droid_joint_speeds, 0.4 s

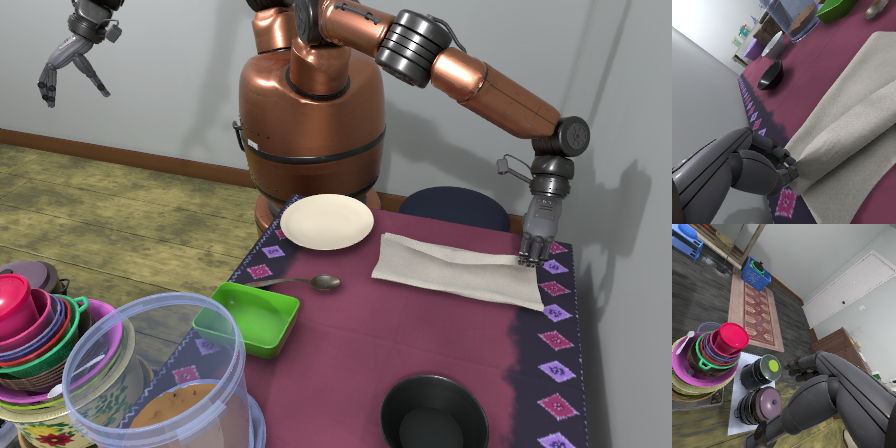R joints -37 49 -3 89 -63 37 80, 538 109 273, 0 0 -100, 100 0 0, 81, tips 13 -10 103, 18 89 104, 3 90 105, -11 90 102. L joints 85 64 -58 77 109 77 -125, -112 694 53, 0 -1 -100, -72 -70 1, 0, tips 14 -36 103, 17 -48 105, 3 -46 104, -10 -43 102. Torso joints 88. Camera 465 1132 617, -34 -73 -60, -90 44 -2

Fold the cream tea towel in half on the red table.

[0.00, 0.00, 0.00, 0.00, 0.00, 0.00, 0.00, 0.00, 0.000, 0.000, 0.000, 0.000, 0.000, 0.000, 0.000, 0.000, 0.000, 0.000, 0.000, 0.000, 0.08, 0.07, 0.05, -0.02, 0.09, -0.08, 0.02, 1.00, 0.000, 0.000, 0.000, 0.000, 0.000, 0.000, 0.000, 0.000, 0.000, 0.000, 0.000, 0.000, 0.000]
